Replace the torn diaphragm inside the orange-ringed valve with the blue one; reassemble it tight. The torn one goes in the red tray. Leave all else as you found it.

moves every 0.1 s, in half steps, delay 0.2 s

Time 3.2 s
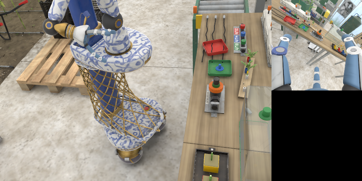C543 R446656490592534482482499402142t500418647i571541647m429541647e432587552

hold
R500498500t500506500i495497500m505497500
Rt500512500i490494500m510494500
R500498500i490494500m510494500
Rt500509499i491495499m509495499
Rt500506500i491495500m509495500
Rt500505500i490495500m510495500
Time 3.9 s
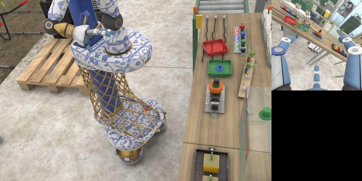C543 R446655490592534482482499402124t500430647i561535647m439535647e432587552

Rt500506500i490494500m510494500
Rt500507500i490494500m510494500
Rt500508500i491495500m509495500
Rt500508500i496498500m504498500 B504499500
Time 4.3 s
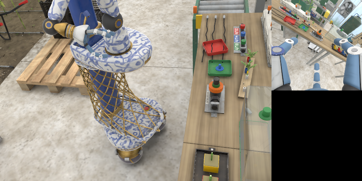C543 R446655490592534482482499402102t500437647i550529647m450529647e432587552

Rt500508500i497498500m503498500 B513496500
Rt500508500 B523492500
Rt500503500i490494499m510494499 B532489500
Rt500498500i499500500m501500500 B538487500
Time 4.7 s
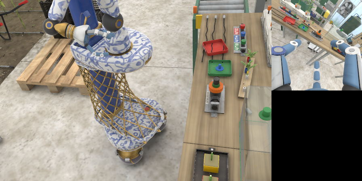C543 R448655487592534482482499402086t500447647i544525647m456525647e435587547

Rt500502500i501500500m499500500 B542486500
Ri504502500 B543486500
Rm498501500 B541486500
B536487500
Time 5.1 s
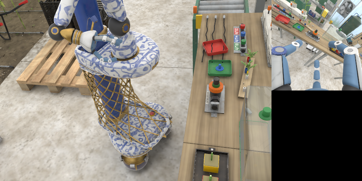C543 R459655472592534482482499402081t500449647i541524647m459524647e446587531

B530490500
B521493500
B511497500
hold
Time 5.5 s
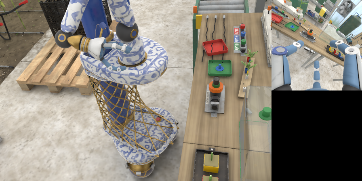C543 R468655458592535483482499402081t500451647i542524646m458524647e454587520

hold
hold
hold
hold
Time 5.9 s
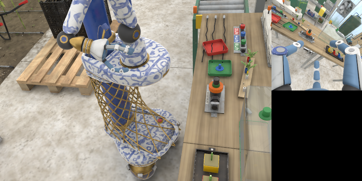C543 R469655458592534482482499402081t500451647i542524646m458524647e455587519

R503500500503500500500
R504502499508500500500
R509506497516498502500
R513510496523498503500
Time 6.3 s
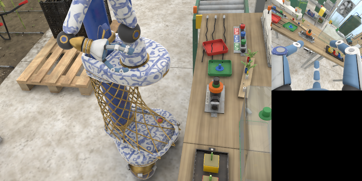C543 R469655457592535483482501402081t500451647i542524646m458524647e455587519

R518512496528498506500
R523514495535498508500
R527516493541500510500
R530520493546500513500e510502479
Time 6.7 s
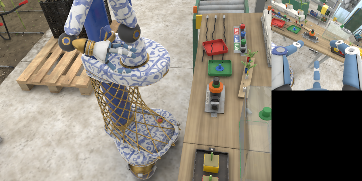C543 R473658457591540492483519403081t500451647i542524646m458524647e455587517

R534522492551502518500e513504476
R538524491553504523500e514504478
R540526492555508528500e516504476
R544526491555510533500e519504476
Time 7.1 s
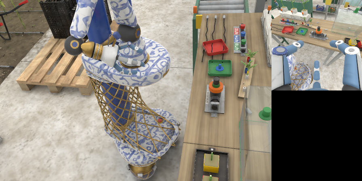C543 R479663455586551508478551417081t500451647i542524646m458524647e457588512

R548526489555514539500e524504476
R551528489552518545500e529504478
R554528489546522547500e533504479
R558524488540526550500e537506484
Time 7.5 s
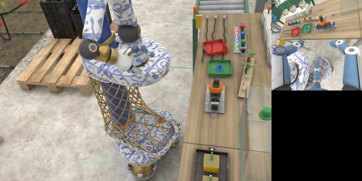C543 R489670454571565527454571447081t500451647i542524646m458524647e462589506

R561524488535530553500e541506485
R565522490528532554500e545506489
R569518491519534554500e547506494
R572516494512536552500e547506499
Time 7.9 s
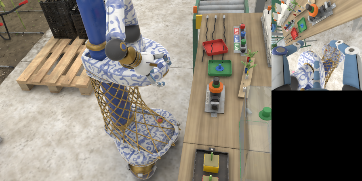C543 R501676451548580536420557479081t500451647i542524646m458524647e472590502

R574512495505538548500e548506504
R575510497499540542500e548506506
R578506500495540538500e547506511
R578504505491538534500e545506515
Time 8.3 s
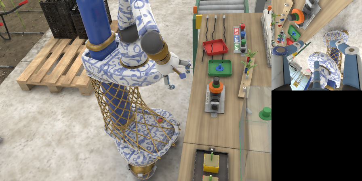C543 R517680450523591533403522508081t500451647i542524646m458524647e483592502

R578502508485538528500e542504520
R573498510483536522500e538504522
R571496512484532518500e535504522
R566496514484528513500e531504520
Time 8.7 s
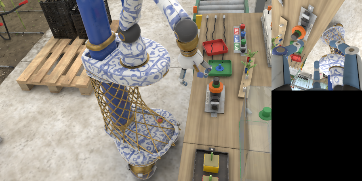C543 R534681450508598520406500535081t500451647i542524646m458524647e492593506

R559494515484526510500e524504522
R549494516486522505500e520504520
R541494513489518503500
R534494512491514503500
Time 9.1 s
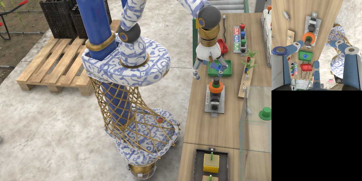C543 R548680453501600507416497554081t500451647i542524646m458524647e499594511

R525496509493510501500
R514498506496506499500
hold
hold
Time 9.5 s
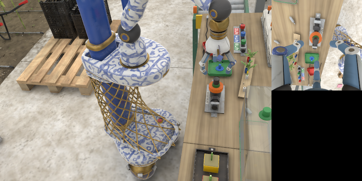C543 R555679455500600500422500562081t500451647i542524646m458524647e501595513

hold
R500516497t500502500i498499500m501499500
R500534494t500504500i495498500m505497500
R502548493500502500500t500515497i481489496m519489496
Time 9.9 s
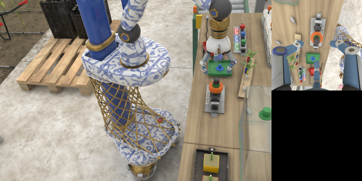C543 R555679455500600500422500562081t500451647i542524646m458524647e501595512

R500556494t500503500i496498500m504498500
R499556496t500499500i502501500m498502500
R500552497i508505502
R501548499
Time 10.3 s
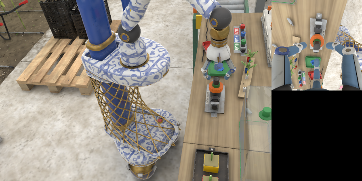C543 R555690454500600500422500563060t500460646i532519645m468518646e505597510

R500544500t500503500i497498500m503498500
R500534500t500505500
R499524501
R500512500t500505500i496498500m504497500
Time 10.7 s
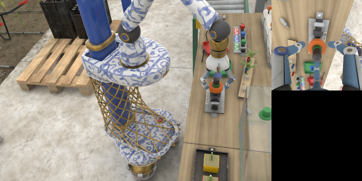C543 R555701453500600500422500563069t500457646i537521647m463522646e508600508

Rt500505500i496498500m504498500
R500498500i496498500m504498500
Rt500505500i496498500m504498500
Rt500504500i496498500m499500500
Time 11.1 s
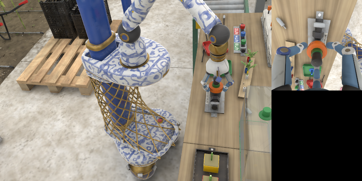C543 R555703453500600500422500563058t500463646i532519646m468519646e508600508

Rt500501500i500499500m501499500
Rt500512496i484491494m517490494
Rt500525490i469482484m533481484
Rt500534483i460477474m541476473
Rt500533484m540477474
Ri462478475
Ri462478476
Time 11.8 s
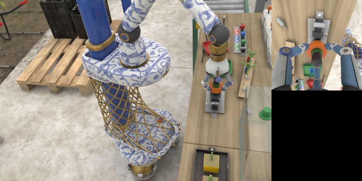C543 R555703453500600500422500563050t500468646i528516646m470518646e508600508

Rt500531485m539476475
R501496501
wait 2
R501496501499462501500
R501496501499422501500
R500496500499402499500
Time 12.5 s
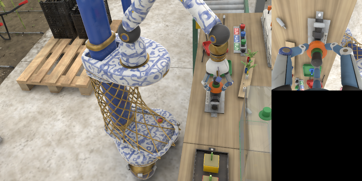C543 R555703453500600500420500560050t500468646i528517646m471518646e508600508

R499496501499394499500
R499496501500392500500
R499496501500390500500
R497496500499390499500
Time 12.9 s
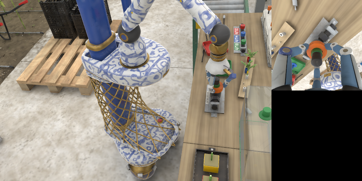C543 R555703453500600500401500488050t500468646i528516646m471518646e505599504

R497496500499392499500
R497496500500392500500
R497496500500392500500
R499496499499392499500
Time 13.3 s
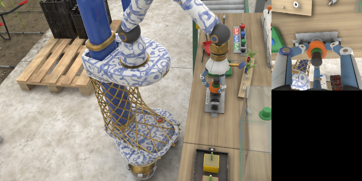C543 R555703454500600500442500418050t500468646i528516646m471518646e502599501

R497496497499392499500
R497496497499392499500i462479476m539475475e479500478
R497496497500392500500
R497496497500392500500
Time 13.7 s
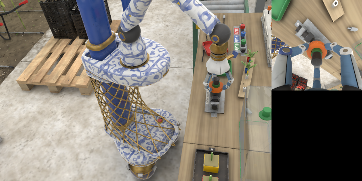C543 R555703454500600500522500403050t500467646i528516646m471518646e499599497

R497496497500390500500
R497496497499392499500
R499496496499392499500
R499496496500390500500
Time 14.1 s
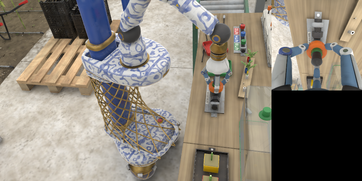C543 R555703454500600500587500451050t500467646i528517646m471517646e496600494

R499496496500392500500
R499496496500392500500
R500496497500392500500
R500496497500392500500e479510473
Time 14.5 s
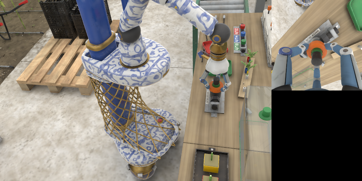C543 R555702454500600500595500532050t500468646i528517646m471517646e492601490

R500496497500390500500
R499498499500392500500
R499498499500392500500
R499498499500390500500
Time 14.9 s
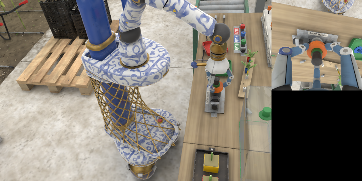C543 R555702454500600500539500592050t500468646i528517646m470517646e488603484

R499498499500390500500
R500498500501392501500
R499498501501392501500t500525490i470483484m531481483
R499498501500392500500t500509497i489494496m512493496
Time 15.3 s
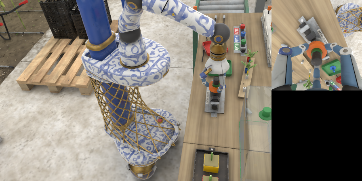C543 R555702453500600500458500591050t500468646i527517646m470517646e485606479

R499498501500398500500t500499500i501500500m500501500e478524466
R499498501500438500500t500499500i501501500m500501500
R497500500500480500500t500499500i501501500m499502500
Rt500499500i502501500m499501500
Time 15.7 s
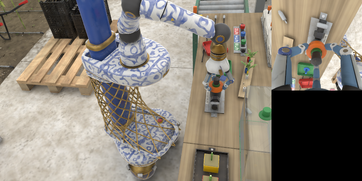C543 R555702453500600500407500536054t500465646i528517646m468517646e481610472

R499500501500508500500t500496500i506503500m496503500e499504496
R499500501500546500500t500494500i507503500m495503500e501500501
R501498501500586500500t500493500m496503500
R501498501500604500500t500496500i504501500
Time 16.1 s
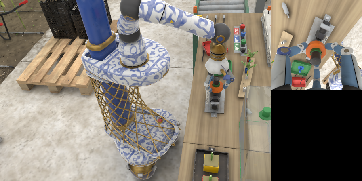C543 R555702453500600500408500540060t500462646i532519646m466519646e481610472

R500498500500608500500t500499500
R500498500500608500500
R500498500500608500500
R500500500500608500500
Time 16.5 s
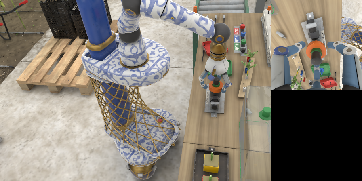C543 R555702454500600500464500593069t500457646i536521646m463521646e485606479

R501500499500606500500
R500498500500606500500
R500498500500606500500
R500498500500608500500
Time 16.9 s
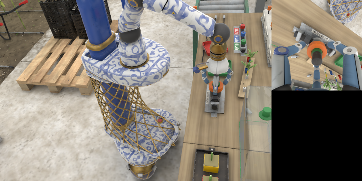C543 R555702453500600500544500590069t500457646i537521646m463521646e489602485

R500500500500608500500
R500500500500606500500
R500498500500606500500
R501498501500608500500
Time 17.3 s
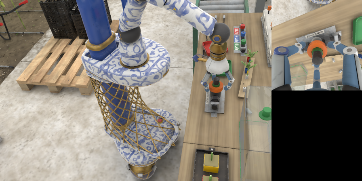C543 R555702453500600500596500528069t500457646i537521646m463521646e492600490

R500500500500606500500
R500500500500606500500
R500500500501608499500
R500498500501608499500
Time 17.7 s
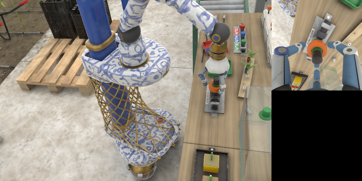C543 R555702453500600500586500448069t500457646i537521646m463521646e496599494

R500498500501608501500
R500500500501608501500
R500500500500608500500
R500498500500606500500
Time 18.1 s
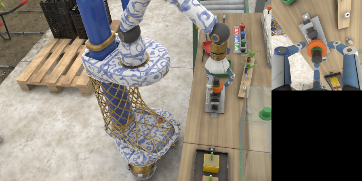C543 R555702454500600500519500402069t500457646i537521646m463521646e499599498

R500500500500606500500
R500500500500608500500
R500500500500608500500
R500500500500606500500e510500510
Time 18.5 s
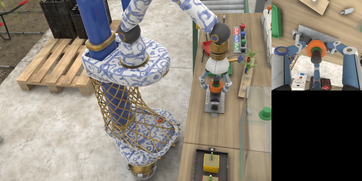C543 R555702453500600500441500420069t500457646i537521646m463521646e502599502

R500500500500606500500
R500498500500608500500
R501498501500606500500t500502500i498499500m502499500
R500500500503606500500t500504500i496498500m504498500
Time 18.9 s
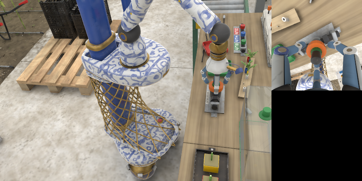C543 R555702453500600500401500489069t500457646i537521646m463521646e505599505

R500500500503600500500t500504500
R500500500500562500500t500504500i496498500m504498500
Rt500504500i496498500m504497500
R500500500t500504500m504497500
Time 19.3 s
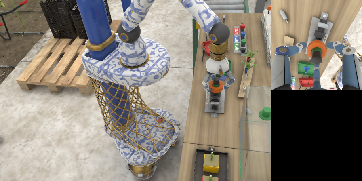C543 R555702453500600500420500560062t500460646i534519646m466520646e508600508

Rt500504500i497498500m504498500
Rt500504500i501500500m500501500
R500500500500500500500t500504500m499500500
Rt500511497i485491495m516491495
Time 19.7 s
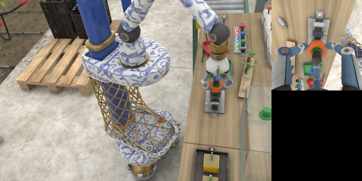C543 R555702453500600500422500563055t500466647i532518646m468518647e508600508

Rt500523491i469482486m531482485
Rt500533484i459476475m541476474
hold
Rm539478475
R499500499
Ri461477475
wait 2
R499498499500454500500
R499498499499408501500i462476475
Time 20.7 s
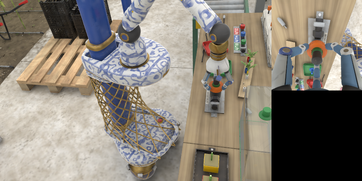C543 R555702454500600500422500563050t500468646i529518646m471517646e508600508

R499498499497394500500
R499498499499392499500
R499500499500392500500
R497498497500392500500i463475475
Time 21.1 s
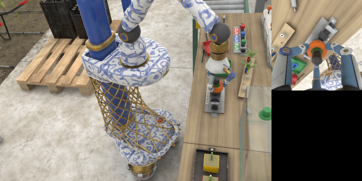C543 R555702454500600500400500493050t500468646i529518646m471516646e505599505

R497498497499392499500
R497500497499392499500e480498480
R497498497497392500500
R500498497499392501500
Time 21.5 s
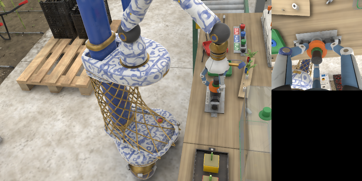C543 R555702454500600500438500422050t500467646i529517646m471516646e502599501

R500500497500392500500
R500500497500392500500
R500498497499392499500
R500500497499390499500
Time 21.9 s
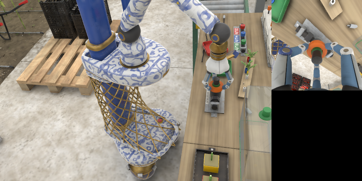C543 R555702454500600500516500401050t500467646i530516646m472516646e499599498

R499500499500392500500
R499500499500392500500
R499500499500392500500e481504477
R499500499500392500500t500532484i462475475m537479476
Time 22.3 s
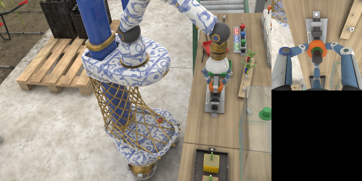C543 R555702454500600500584500446050t500467646i530516646m472516646e496599494

R499500499500392500500
R499500499500394500500
R497500500500392500500
R497500500500392500500
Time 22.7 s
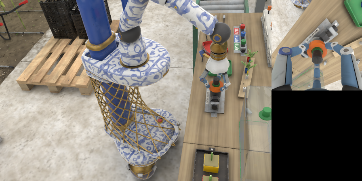C543 R555701453500600500597500525050t500468645i530517646m472517646e492601489

R497500500500392500500t500531485m537477476
R497500500500392500500
R497500500500392500500e479512473
R496500499500394500500
